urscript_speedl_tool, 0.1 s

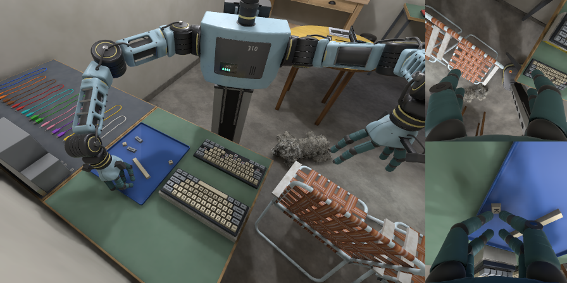R -281 655 335, 26 97 0, 0 0 100, 8, tips 18 -12 131, 19 12 131, -19 12 131, -19 -12 131. L 414 390 286, 0 100 0, -99 0 13, 112, tips 19 66 131, 19 -66 131, -19 -66 131, -19 66 131. Base. Camera 688, 4 77 64, 100 -6 0

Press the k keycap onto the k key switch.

speedl(in_tool([0.000, 0.000, 0.000, 0.00, 0.00, 0.00]), a=5) # right
rq_move(253) # right
set_thumb([0.000, 0.027, 0.000]) # right
set_index([0.000, -0.028, 0.000]) # right
set_middle([0.000, -0.029, 0.000]) # right
set_ring([0.000, 0.029, 0.001]) # right
speedl(in_tool([0.000, 0.000, 0.000, 0.00, 0.00, 0.00]), a=5) # left
rq_move(0) # left
set_thumb([0.000, 0.000, 0.000]) # left
set_index([0.000, 0.000, 0.000]) # left
set_middle([0.000, 0.000, 0.000]) # left
set_ring([0.000, 0.000, 0.000]) # left
set_base([0.000, 0.000, 0.00])
